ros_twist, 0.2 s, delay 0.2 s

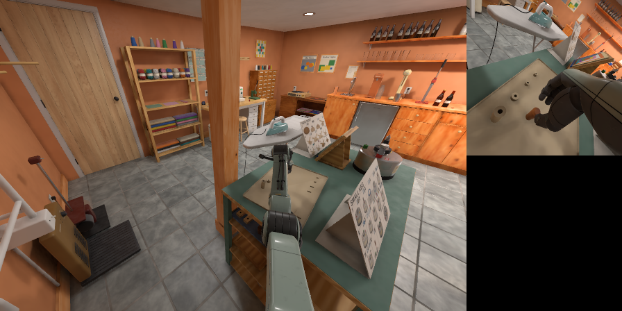R 467 757 91, 3 2 -100, 71 70 4, 34, tips 19 30 149, 31 83 151, 8 83 150, -13 48 80. Base. Head 78 30. Camera 49 89 660, 18 85 -50, 98 -21 0

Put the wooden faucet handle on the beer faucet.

twist: {linear: {x: -0.003, y: 0.001, z: -0.071}, angular: {x: 0.00, y: 0.00, z: 0.00}}
gripper: {position: 0.035}
thumb: {thumb_x: 0.000, thumb_y: 0.000, thumb_z: 0.000}
index: {index_x: 0.000, index_y: 0.000, index_z: 0.000}
middle: {middle_x: 0.000, middle_y: 0.000, middle_z: 0.000}
ring: {ring_x: 0.000, ring_y: 0.000, ring_z: 0.000}
cmd_vel: {linear: {x: 0.000, y: 0.000}, angular: {z: 0.00}}
head: {pan: 0.00, tilt: 0.00}
